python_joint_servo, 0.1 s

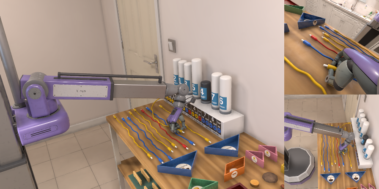R joints 13 77 259 -24 -102 164, 676 -242 -4, 15 -25 -96, -98 -17 -11, 0, tips 18 34 104, 19 60 104, 6 36 86, -9 31 78, -18 32 70. Torso joints 707. Base. Camera -2 -1341 767, 37 85 -38, 89 -44 -11
arm.servo_j([0.222, 1.352, 0.259, -0.419, -1.777, 2.861])
arm.gripper.move(0.000)
arm.move_thumb(0.018, 0.034, 0.104)
arm.move_index(0.019, 0.060, 0.104)
arm.move_middle(0.006, 0.036, 0.086)
arm.move_ring(-0.009, 0.031, 0.078)
arm.move_little(-0.018, 0.032, 0.070)
torso.move(0.707)
base.move(0.000, 0.000, 0.000)

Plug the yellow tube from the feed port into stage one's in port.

arm.servo_j([0.223, 1.351, 0.258, -0.419, -1.776, 2.861])
arm.move_thumb(0.022, 0.060, 0.086)
arm.move_index(0.025, 0.037, 0.084)
arm.move_middle(0.006, 0.034, 0.083)
arm.move_ring(-0.009, 0.030, 0.074)
arm.move_little(-0.016, 0.031, 0.066)
